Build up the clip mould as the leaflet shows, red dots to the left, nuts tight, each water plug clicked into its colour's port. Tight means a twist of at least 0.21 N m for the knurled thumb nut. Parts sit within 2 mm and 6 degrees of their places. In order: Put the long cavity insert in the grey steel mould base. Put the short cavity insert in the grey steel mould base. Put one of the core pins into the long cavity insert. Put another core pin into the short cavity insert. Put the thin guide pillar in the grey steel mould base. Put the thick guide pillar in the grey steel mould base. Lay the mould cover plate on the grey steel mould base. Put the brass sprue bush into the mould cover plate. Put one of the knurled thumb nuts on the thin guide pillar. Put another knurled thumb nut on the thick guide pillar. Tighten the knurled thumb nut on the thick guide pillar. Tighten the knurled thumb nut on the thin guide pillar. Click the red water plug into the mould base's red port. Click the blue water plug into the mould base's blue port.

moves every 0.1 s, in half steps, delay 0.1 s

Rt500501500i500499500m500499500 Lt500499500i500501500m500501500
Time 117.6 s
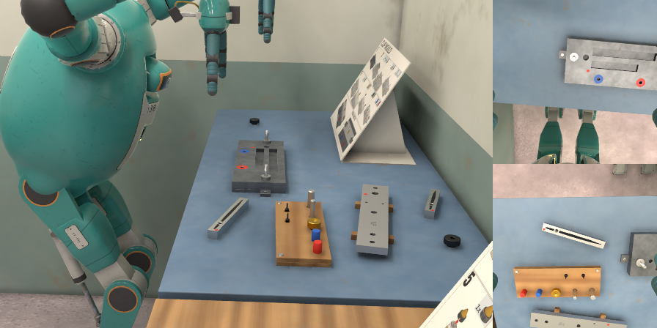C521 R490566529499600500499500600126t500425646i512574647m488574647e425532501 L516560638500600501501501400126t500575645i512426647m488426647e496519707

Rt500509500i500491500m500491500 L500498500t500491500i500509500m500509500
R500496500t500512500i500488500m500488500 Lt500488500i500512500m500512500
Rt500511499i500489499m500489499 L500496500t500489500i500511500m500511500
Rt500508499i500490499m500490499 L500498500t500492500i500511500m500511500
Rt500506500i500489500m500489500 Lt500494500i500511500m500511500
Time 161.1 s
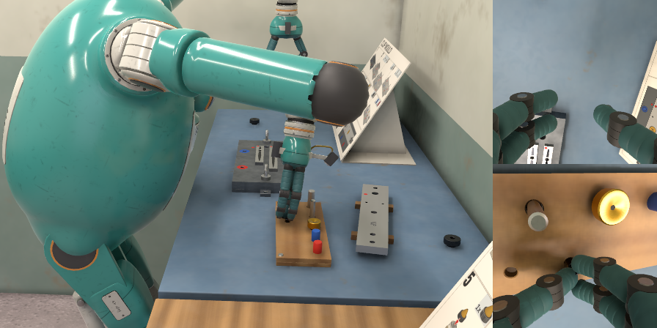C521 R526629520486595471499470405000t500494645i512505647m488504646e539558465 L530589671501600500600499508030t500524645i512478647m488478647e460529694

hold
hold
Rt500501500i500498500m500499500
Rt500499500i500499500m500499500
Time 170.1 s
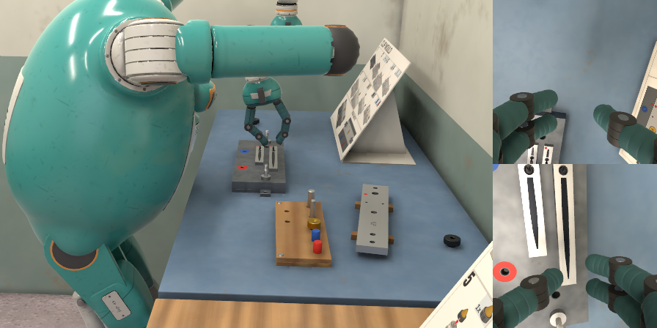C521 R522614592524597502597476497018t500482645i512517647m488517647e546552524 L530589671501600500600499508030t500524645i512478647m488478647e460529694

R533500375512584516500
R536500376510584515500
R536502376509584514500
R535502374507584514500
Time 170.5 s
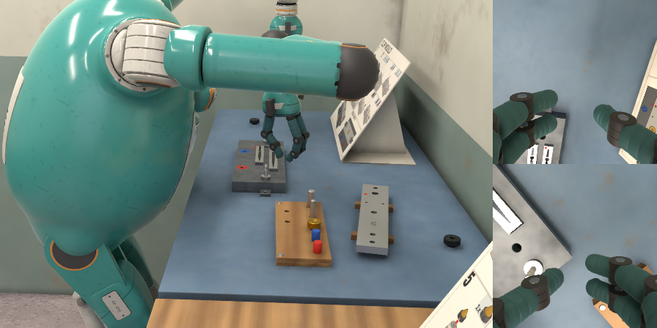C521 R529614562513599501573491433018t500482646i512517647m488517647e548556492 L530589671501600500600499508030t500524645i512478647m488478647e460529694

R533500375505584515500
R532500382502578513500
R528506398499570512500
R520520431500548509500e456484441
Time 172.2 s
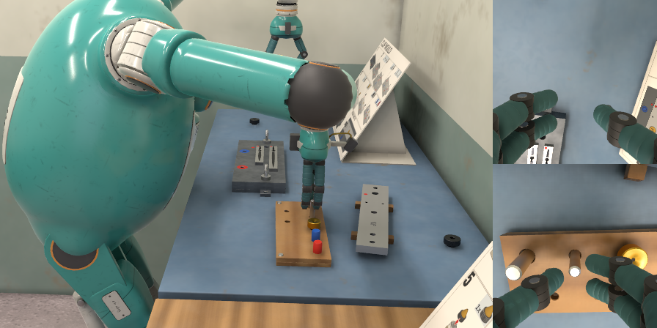C521 R538625525500600500498500400018t500482646i512517647m488517647e531556453 L530589671501600500600499508030t500524645i512478647m488478647e460529694

hold
Rt500504500i500495500m500496500
Rt500505500i500494500m500495500
Rt500505500i500494500m500495500
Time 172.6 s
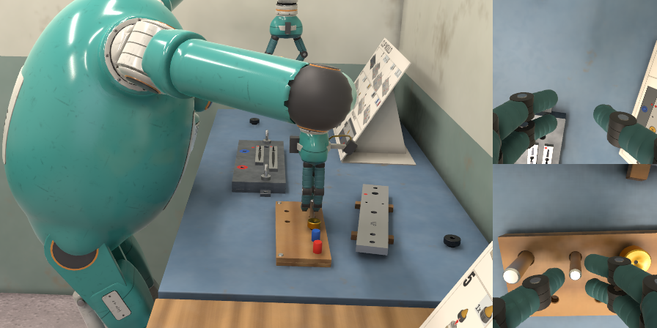C521 R538626526500600500498500400014t500484646i512515647m488515647e531556453 L530589671501600500600499508030t500524645i512478647m488478647e460529694

Rt500505500i500494500m500495500
Rt500505500i500494500m500495500
Rt500503500i500497500m500495500
Rt500500499i500499499m500495500
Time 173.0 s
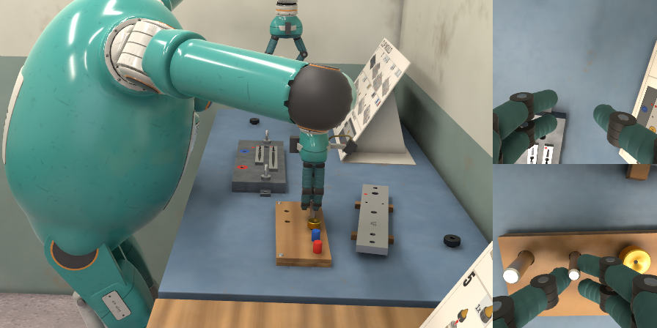C521 R538626526500600500498500400004t500489646i512510648m488509647e531556453 L530589671501600500600499508030t500524645i512478647m488478647e460529694

Rt500503498i500495498m500499499
Rt500507497i500493497m500498498
Rt500510496i500491496m500496497
Ri500491496
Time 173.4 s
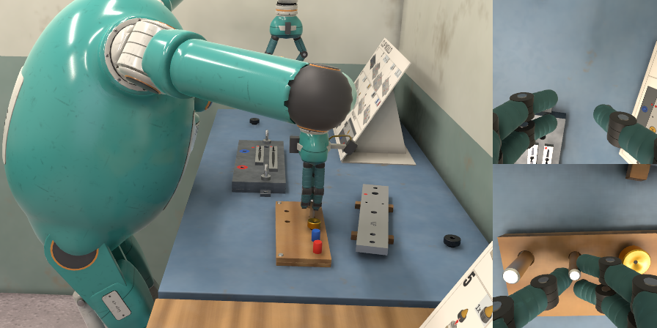C521 R538626526500600500498500400002t500489645i512510647m488506646e531556453 L530589671501600500600499508030t500524645i512478647m488478647e460529694

Rt500508497i500490496
Rm500499500
R500500500i500489496
Rt500507497
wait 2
R500478500
R499452503500502500500
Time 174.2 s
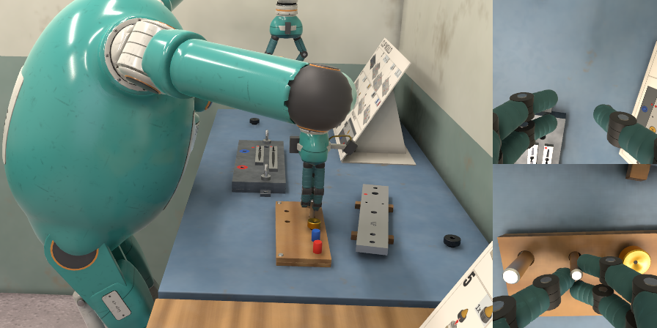C521 R538626526500600500498500400000t500491645i512510648m488503644e531556453 L530589671501600500600499508030t500524645i512478647m488478647e460529694

R493426519500508500500
R486416540500516500500
R472436576498530501500
R460466606497544504500e566502615
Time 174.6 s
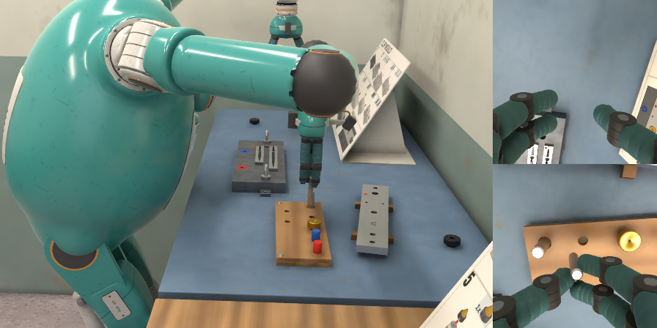C521 R537612530500600500492500400000t500491645i512510648m488503644e533551455 L530589670501600500600499508030t500524645i512478647m488478647e460529694

R452488621495550504500e567510639
R451496624495552503500e553512647
R450500622496552502500e536512649
R452502621496552502500
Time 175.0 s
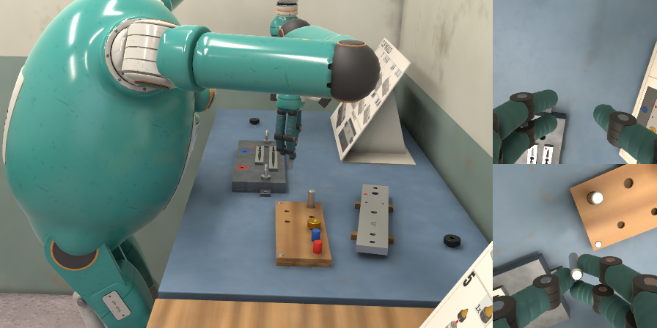C521 R528608554498600497459497409000t500491645i512510648m488503644e546552483 L530589671500600500600500508030t500524645i512478647m488478647e460529694

R456516608496546502500
R464532591498538501500
R478544555500524500500
R491546522500510500500
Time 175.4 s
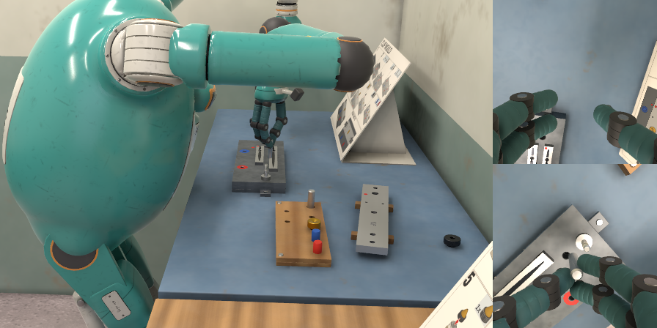C521 R519610575497600495433494426000t500491645i512510648m488503644e548556511 L530589671501600500600499508030t500524645i512478647m488478647e460529694

R497530504
hold
R500500500502500499500
hold
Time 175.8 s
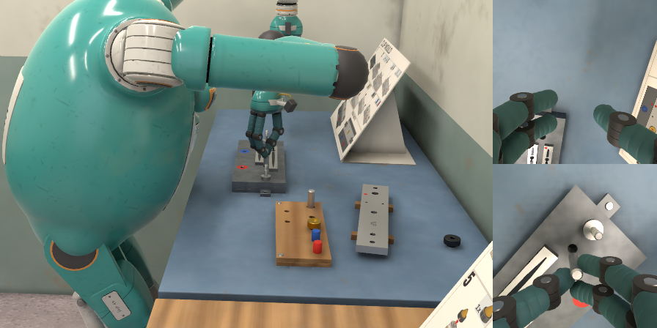C521 R517617580497600495428494431000t500491645i512510648m488503644e548560514 L530589671501600500600499508030t500524645i512478647m488478647e460529694

hold
hold
R500512500495500498500
R502522499488500494500
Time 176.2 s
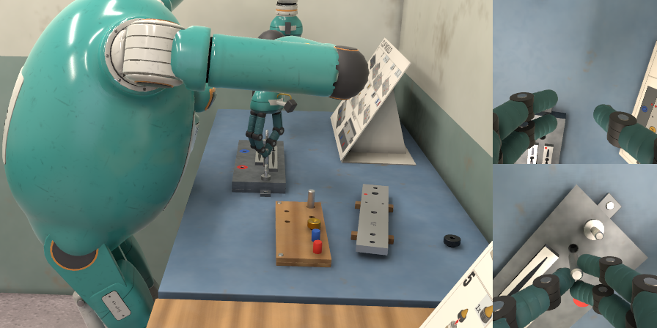C521 R517618580497600495428494431000t500491645i512510648m488503644e548560514 L530589671501600500600499508030t500524645i512478647m488478647e460529694

R500520500489500496500t500506498i500488495
R501514502
R500514500
R500516500
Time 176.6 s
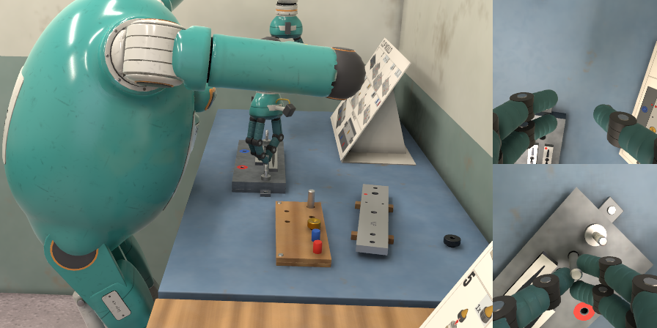C521 R518622580499599489427492432000t500491645i512510648m488503644e547561517 L530589671501600500600499508030t500524645i512478647m488478647e460529694

R500518500
R500520500
R500514500
hold
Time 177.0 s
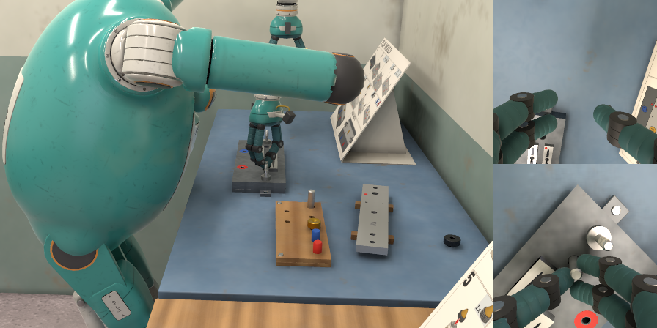C521 R518626580499599489427492432000t500491645i512510648m488503644e547563517 L530589671501600500600499508030t500524645i512478647m488478647e460529694

hold
hold
Rt500503499i500494498
Rt500500499i500499500
Rt500499500i500501500m500502500
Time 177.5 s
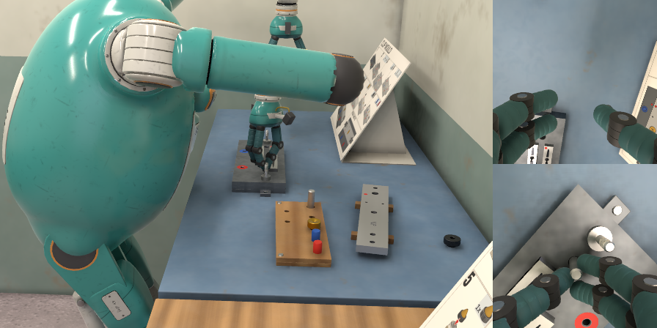C521 R518626580499599489427492432000t500491646i512510648m488503644e546563517 L530589671501600500600499508030t500524645i512478647m488478647e460529694

Rt500497500i500503499m500503500
Rt500496500i500504499m500505500
Rt500494500i500506499m500508501
Rt500496500i500504500m500508502
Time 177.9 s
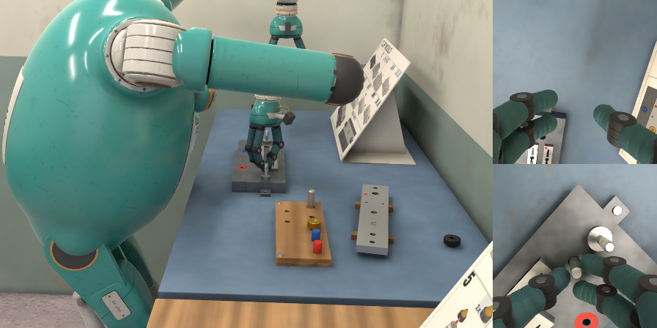C521 R518626580499599489427492432005t500487646i512513647m488505644e546563517 L530589671501600500600499508030t500524645i512478647m488478647e460529694

Ri500501500m500507502
Rt500499500
Rm500503501
hold
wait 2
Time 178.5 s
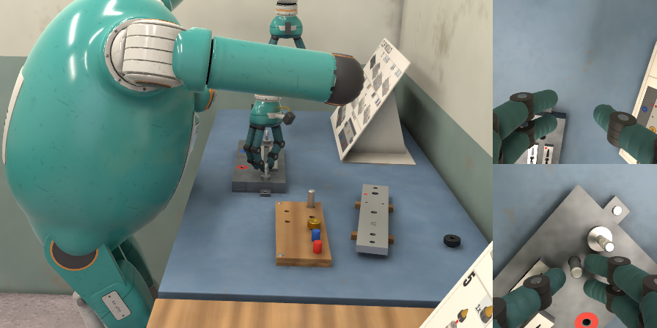C521 R518626580499599489427492432015t500484645i512516647m488515647e546563517 L530589671501600500600499508030t500524645i512478647m488478647e460529694

hold
R500478500
R502458495500498500500
R515446475503486501500
R527450449504472503500t500496500i500503500m500504500
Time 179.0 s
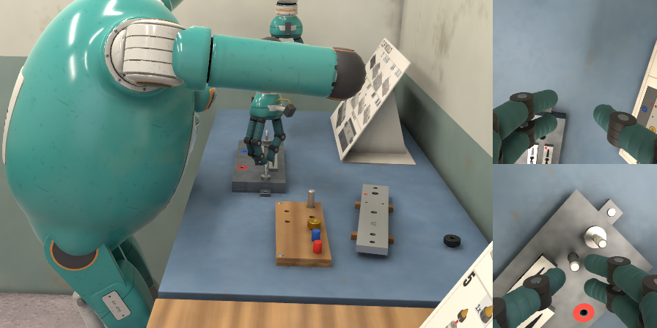C521 R518620579499599490429492430015t500484645i512516647m488515647e547561517 L530589671501600500600499508030t500524645i512478647m488478647e460529694

R541468420506458504500
R553490399508446503500
R557500388508440503500t500499500
R555500389507440501500
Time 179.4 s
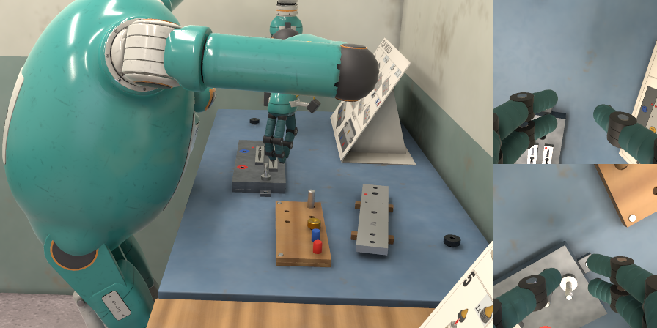C521 R527614561499600495456495411022t500480645i512518647m488519647e548556496 L530589671501600500600499508030t500524645i512478647m488478647e460529694

R552502397506444499500
R546506411506450499500e457480392
R531520441504466500500
R517532470502482499500
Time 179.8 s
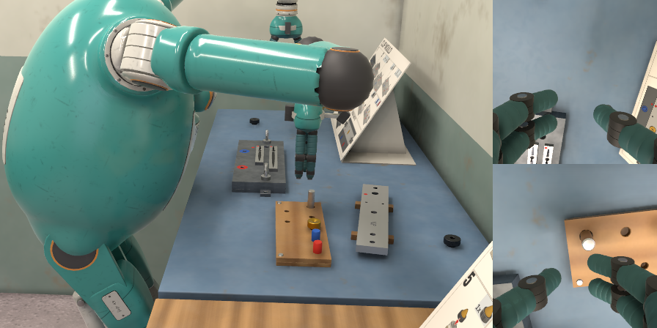C521 R537615542500600499489499401022t500480646i512519647m488519647e541553468 L530589671501600500600499508030t500524645i512478647m488478647e460529694

R506526488
hold
hold
hold
hold
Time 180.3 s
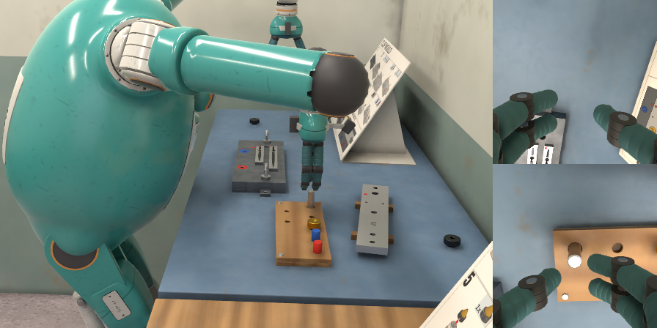C521 R539619538500600500497500400022t500480646i512519647m488519647e538554464 L530589671501600500600499508030t500524645i512478647m488478647e460529694

R500514500
R500528500
R500532500
R501526502
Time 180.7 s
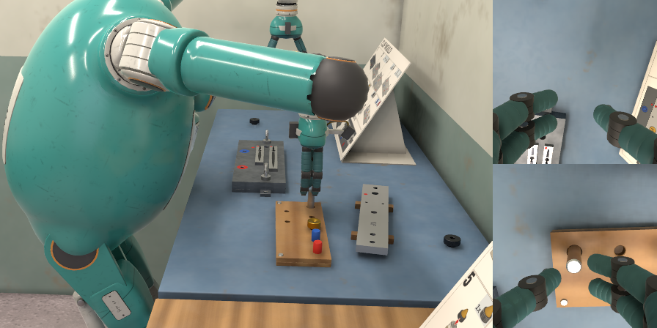C521 R539623538500600500497500400022t500480646i512519647m488519647e538556464 L530589671501600500600499508030t500524645i512478647m488478647e460529694

R500516500
hold
hold
Rt500504500i500495500m500496500
Rt500505500i500494500m500495500
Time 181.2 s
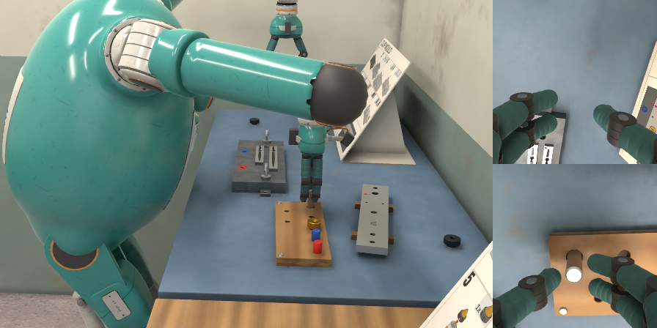C521 R539626538500600500497500400022t500480646i512519647m488519647e538558464 L530589671501600500600499508030t500524645i512478647m488478647e460529694

Rt500505500i500494500m500495500
Rt500505500i500494499m500495500
Rt500505500i500494499m500495500
Rt500501500i500499500m500495500
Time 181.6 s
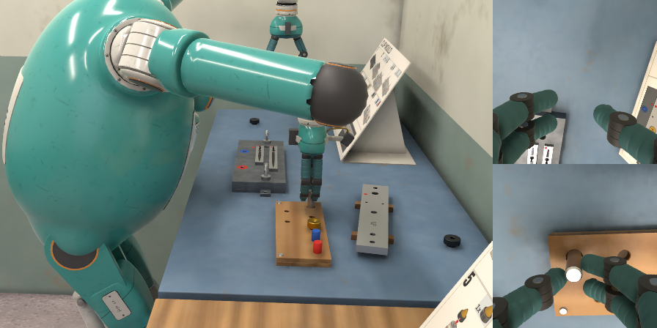C521 R539626538500600500497500400011t500485646i512513647m488514647e538558464 L530589671501600500600499508030t500524645i512478647m488478647e460529694

Rm500495500
Rm500495500
Rt500502499i500498499m500499499
Rt500505498i500495498m500498499
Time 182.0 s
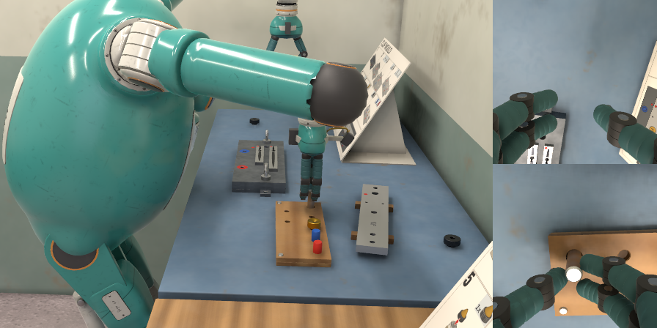C521 R539626538500600500497500400008t500486646i512512647m488508647e538558464 L530589671501600500600499508030t500524645i512478647m488478647e460529694

Rt500508497i500493497m500497498
Rt500510497i500491497m500495498
Rt500508497
Ri500490496
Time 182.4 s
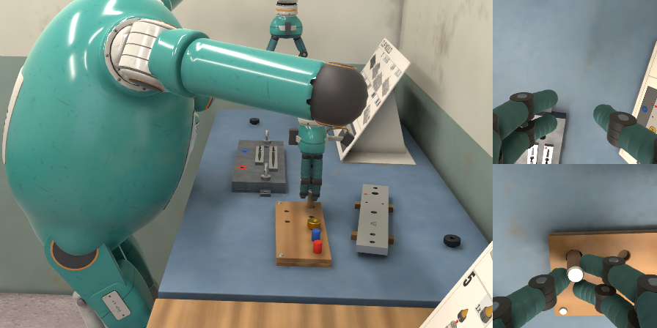C521 R539626538500600500497500400003t500488645i512512647m488504645e538558464 L530589671501600500600499508030t500524645i512478647m488478647e460529694

hold
hold
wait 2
R501476502
R500448504500498500500
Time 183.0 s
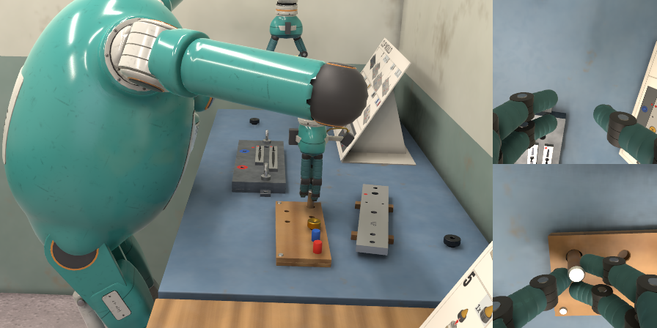C521 R539625538500600500497500400002t500489645i512512647m488502644e538558464 L530589671501600500600499508030t500524645i512478647m488478647e460529694

R496422524500494500500
R489414550500488500500
R481438589499478498500e541474594
R473472619499470498500e545492629
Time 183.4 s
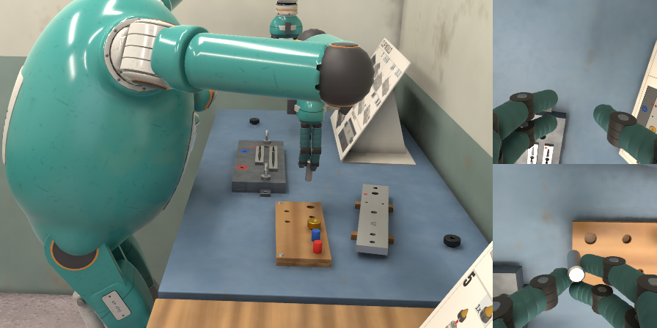C521 R537609545501600500504500400001t500489645i512512647m488502644e541551469 L530589670501600500600499508030t500524645i512478647m488478647e460529694

R469492633499466498500
R469496635498466496500
R469500635498466496500
R469500635498466496500
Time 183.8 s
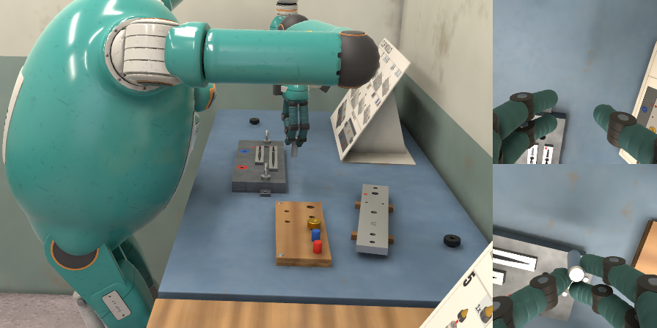C521 R531607574502600498528498404001t500489645i512512647m488502644e548551498 L530589671500600500600500508030t500524645i512478647m488478647e460529694

R469500635499466498500
R469500635499466498500
R469500633498468496500
R470502632500468496500
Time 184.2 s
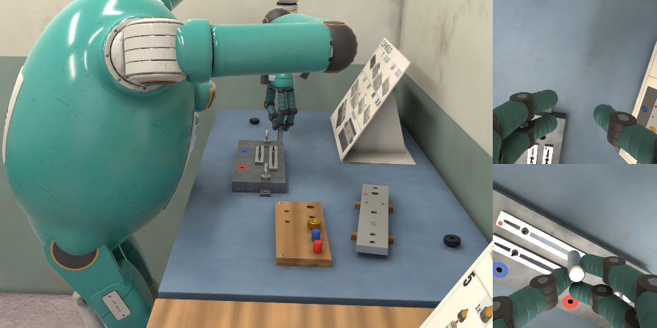C521 R525607602504600497551495414001t500489645i512512647m488502644e544551529 L530589671500600500600500508030t500524645i512478647m488478647e460529694

R472516622501470497500
R477530604499474498500
R487544564501482497500
R498548528
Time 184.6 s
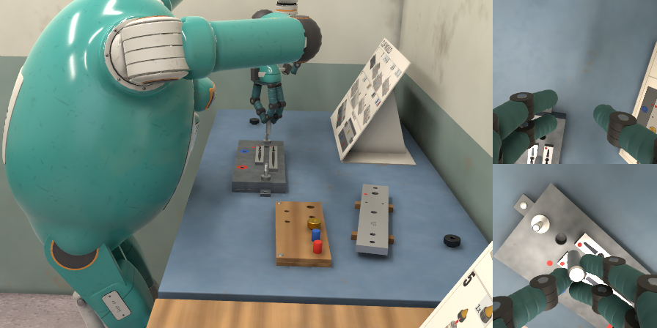C521 R519612626506600496567493427001t500489645i512512647m488502644e531551554 L530589671500600500600499508030t500524645i512478647m488478647e460529694

R503532505
R502512499
hold
hold
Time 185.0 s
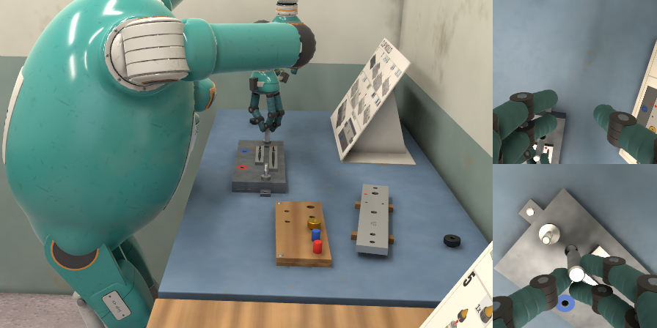C521 R519617628507600497569493428001t500489645i512512647m488502644e528554557 L530589671501600500600499508030t500524645i512478647m488478647e460529694

hold
R499508503
R497516504499500498500t500505498i500489495
R497518504
R498514501
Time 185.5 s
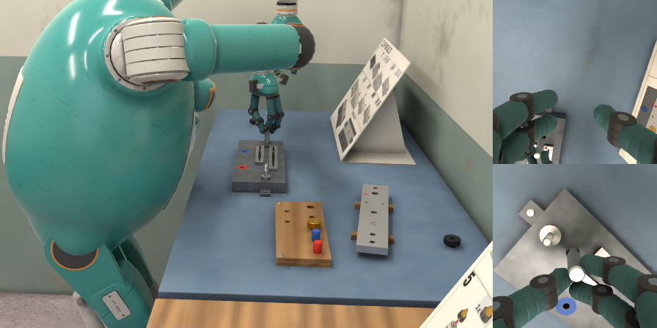C521 R519619628507600497569493428001t500489645i512512647m488502644e528555557 L530589671501600500600499508030t500524645i512478647m488478647e460529694

R500514500
R502514499
R500518500
R500520500
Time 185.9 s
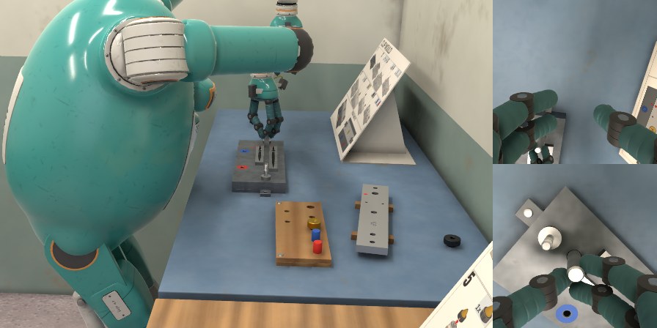C521 R519622629508600497569492428002t500488645i512512647m488502644e527557558 L530589671501600500600499508030t500524645i512478647m488478647e460529694

hold
R500504500
hold
hold
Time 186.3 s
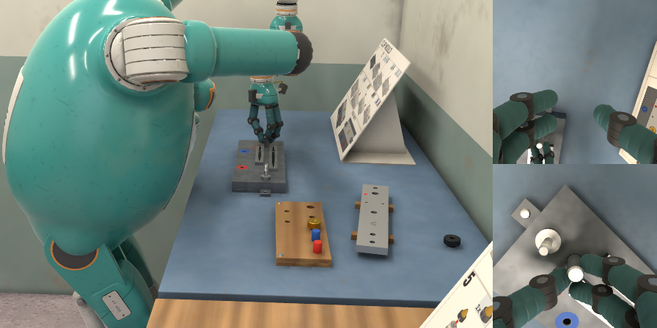C521 R519625629508600497569492428002t500488645i512512647m488502644e527559558 L530589671501600500600499508030t500524645i512478647m488478647e460529694

Rt500503499i500495498
Rt500501500i500499500
Rt500498500i500501500m500502500
Rt500497500i500502500m500503500
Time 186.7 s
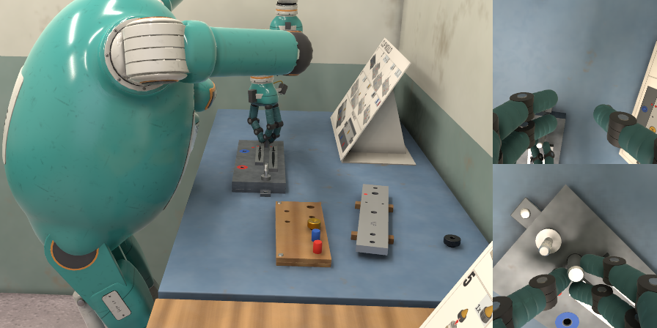C521 R519625629508600497569492428003t500488645i512513647m488502644e527559558 L530589671501600500600499508030t500524645i512478647m488478647e460529694

Rt500496499i500503499m500505500
Rt500495500i500505499m500510501
Rt500497500m500511502
Rt500498500i500502500m500509502
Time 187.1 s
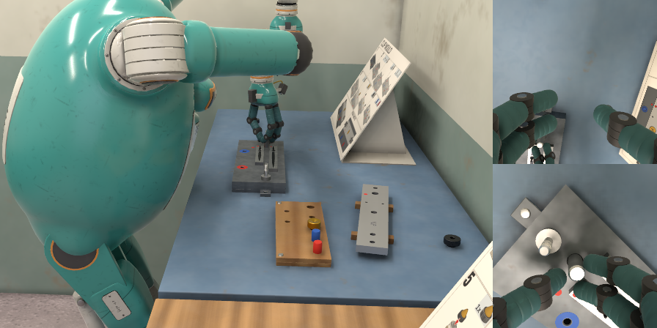C521 R519625629508600497569492428011t500483645i512516647m488507644e527559558 L530589671501600500600499508030t500524645i512478647m488478647e460529694

Rt500499500
Ri500499500m500503501
hold
hold
Rm500501500
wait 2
R500474500
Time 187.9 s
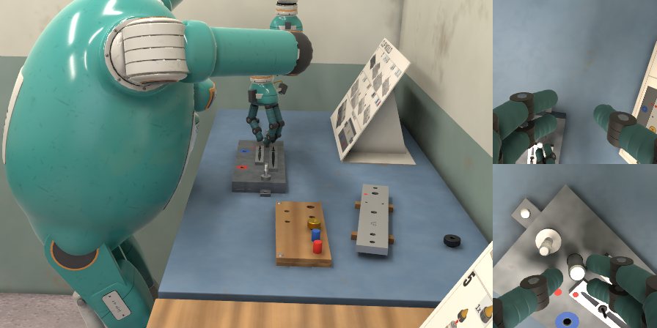C521 R519625629508600497569492428019t500481645i512517646m488517647e527559558 L530589671501600500600499508030t500524645i512478647m488478647e460529694

R504450494500498500500t500495500i500504500m500505500
R522446463500494500500t500487500i500513500m500513500
R540458427499488503500t500480500i500521500m500520500
R555476398500482504500t500477500i500524500m500523500
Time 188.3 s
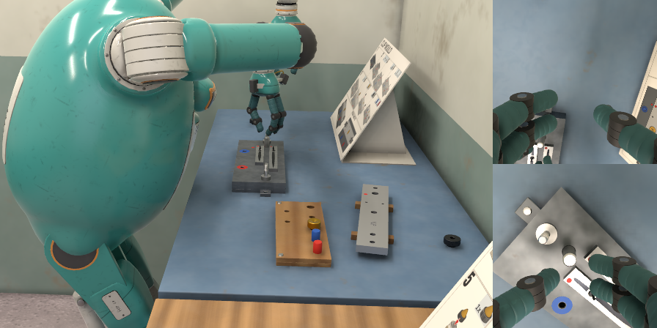C521 R520617626508600497570492429029t500476645i512522647m488522647e530554555 L530589671501600500600499508030t500524645i512478647m488478647e460529694

R562492384500480504500
R565500377499480503500
R565500377499478503500
R564502376499478503500
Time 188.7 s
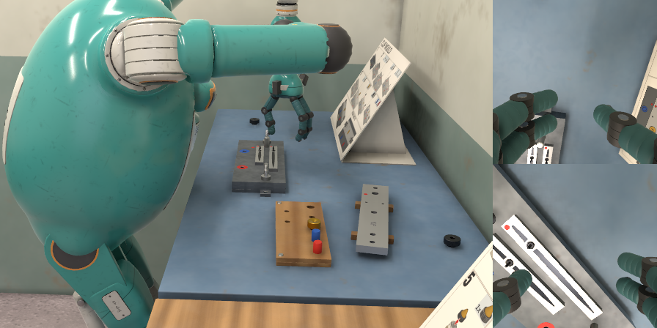C521 R533614602506600498579494439073t500454645i512544647m488544647e544552530 L530589671501600500600499508030t500524645i512478647m488478647e460529694

R564502376499478503500
R567500377499478503500
R566500379497480504500
R565502377497480504500
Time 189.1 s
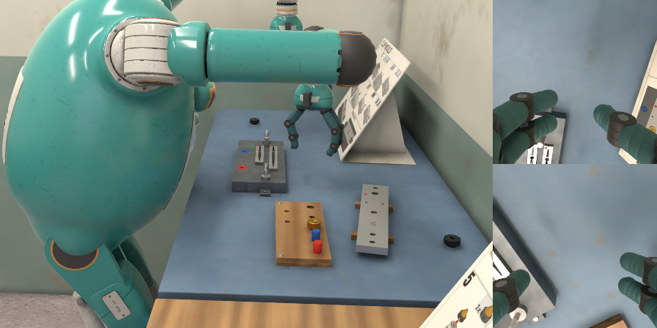C521 R545614579505600499587496451075t500453645i512545647m488545647e549552502 L530589671501600500600499508030t500524645i512478647m488478647e460529694

R564502376499478503500
R567500377501478502500
R565502377499478503500
R562508384499480503500
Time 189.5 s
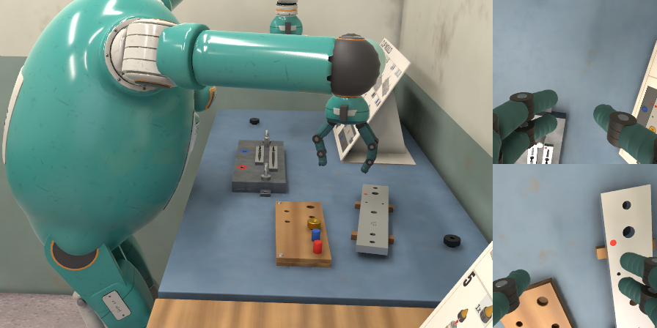C521 R559614552502600500594498466075t500453645i512545647m488545647e544550476 L530589671501600500600499508030t500524645i512478647m488478647e460529694

R553518399501482502500
R535534434500488500500
R515544471
R505532493
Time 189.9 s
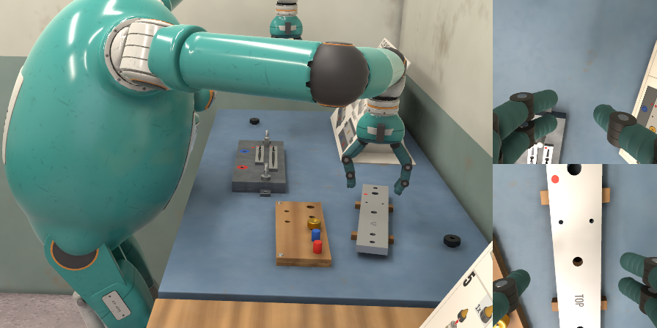C521 R571618528500600501598500480075t500453645i512545647m488545647e537550462 L530589670501600500600499508030t500524645i512478647m488478647e460529694

R502512499
R500500500500500500500
hold
R500504500
